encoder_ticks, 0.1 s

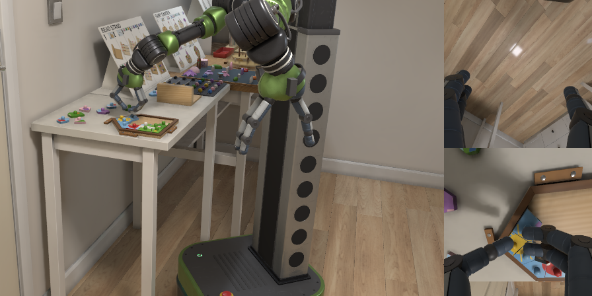R joints -16 -11 84 -45 -52 -104, 418 -196 39, 6 -4 -100, -79 61 -8, 10, tips 0 -14 129, 12 13 131, -12 13 131. L joints 56 34 60 -36 -114 -65, 341 703 241, 0 0 -100, -100 0 0, 126, tips 0 75 145, 12 -74 147, -12 -74 147. Torso joints 830. Base. Camera 831 1563 589, -38 -86 -35, -92 38 6
1866,1919,2999,1532,1454,867,10,0,-14,129,12,13,131,-12,13,131,2680,2432,2731,1643,746,1312,126,0,75,145,12,-74,147,-12,-74,147,830,0,0,2048

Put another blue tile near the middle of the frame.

1905,2005,2966,1553,1394,849,10,0,-14,130,12,13,131,-12,13,131,2679,2433,2728,1643,746,1314,126,0,75,145,12,-74,147,-12,-74,147,830,0,0,2048
